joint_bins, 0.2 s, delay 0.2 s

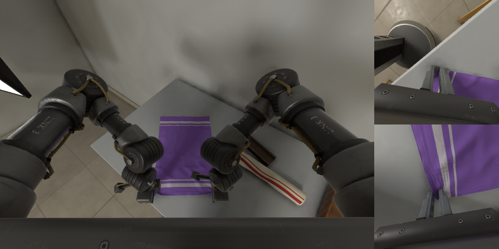R joints 79 3 -125 131 -69 -31 126, 266 -111 19, 0 0 -100, 100 0 0, 13. L joints 79 7 -127 133 -68 -33 123, 266 139 19, 0 0 -100, 100 0 0, 13. Torso joints 806. Base. Head 0 54. Camera 124 0 672, 59 0 -81, 0 -100 0

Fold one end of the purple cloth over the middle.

141 135 137 128 130 147 119 46 143 133 136 126 133 152 118 47 129 128 128 128 128 128
